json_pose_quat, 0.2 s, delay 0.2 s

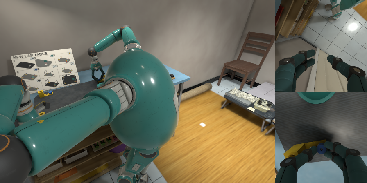R 379 -424 889, -5 -4 -100, 86 51 -6, 14, tips 0 -17 145, 12 15 145, -12 13 146. L 306 316 1016, 0 -1 -100, -94 34 -1, 27, tips 0 23 145, 12 -21 147, -12 -21 147. Base. Camera -116 626 1466, 13 -83 -54, -99 -15 -1
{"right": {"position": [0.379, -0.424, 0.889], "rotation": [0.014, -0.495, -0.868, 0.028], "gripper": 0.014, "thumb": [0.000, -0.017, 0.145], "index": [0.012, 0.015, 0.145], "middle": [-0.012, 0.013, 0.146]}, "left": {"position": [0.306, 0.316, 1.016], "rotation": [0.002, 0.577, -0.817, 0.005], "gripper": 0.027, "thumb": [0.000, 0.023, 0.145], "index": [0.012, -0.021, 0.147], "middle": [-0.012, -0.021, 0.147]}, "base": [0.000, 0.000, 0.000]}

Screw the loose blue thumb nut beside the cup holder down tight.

{"right": {"position": [0.377, -0.423, 0.889], "rotation": [-0.003, -0.823, -0.567, 0.031], "gripper": 0.000, "thumb": [0.000, -0.003, 0.140], "index": [0.012, 0.008, 0.144], "middle": [-0.012, 0.005, 0.144]}, "left": {"position": [0.307, 0.315, 1.016]}}
